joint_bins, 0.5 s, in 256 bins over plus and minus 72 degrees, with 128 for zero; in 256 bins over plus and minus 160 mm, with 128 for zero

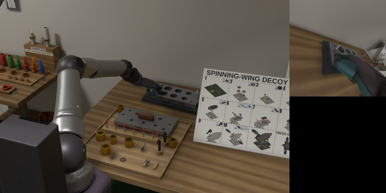R joints -27 70 -42 54 9 35 52, 790 21 30, 7 -5 -100, 78 -63 8, 8, tips 51 87 77, 15 112 119, 7 107 124, -10 40 58, -14 33 65. Torso joints 687. Base. Camera -687 -553 943, 81 32 -49, 36 -93 -1

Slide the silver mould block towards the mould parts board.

128 128 128 128 128 128 128 0 128 128 128 128 128 128 128 128 128 128 128 128 128 128 128 128 128 128 128
